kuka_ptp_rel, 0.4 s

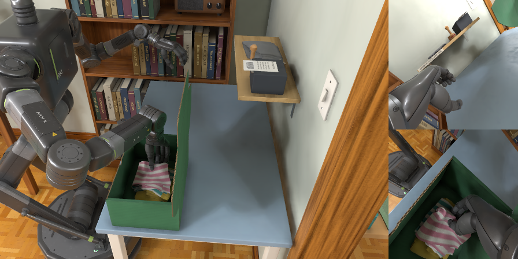R joints 65 48 -82 106 75 -73 -28, 388 -194 825, -3 -43 -90, 7 90 -43, 3, tips 16 40 123, 21 58 125, 4 58 125, -13 54 121, -28 56 110. L joints -3 41 20 116 69 -56 -23, 453 353 951, 43 -19 -88, -80 36 -47, 50, tips 15 -14 124, 21 -79 126, 4 -79 125, -13 -80 122, -28 -82 109. Torso joints 310. Base. Camera 526 -984 1623, 1 78 -62, 100 0 1

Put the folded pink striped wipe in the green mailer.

R: PTP_REL {A1 -0.05, A2 -0.10, A3 0.34, A4 -0.10, A5 0.61, A6 0.16, A7 -0.20}
R: GRIP(10.6)
R: SET_thumb({thumb_x -1.1, thumb_y -15.9, thumb_z 4.0})
R: SET_index({index_x 0.2, index_y 9.5, index_z 2.2})
R: SET_middle({middle_x -0.1, middle_y 5.6, middle_z 1.0})
R: SET_ring({ring_x 0.0, ring_y 7.6, ring_z 0.1})
R: SET_little({little_x -0.1, little_y 6.0, little_z 0.0})
L: GRIP(49.8)
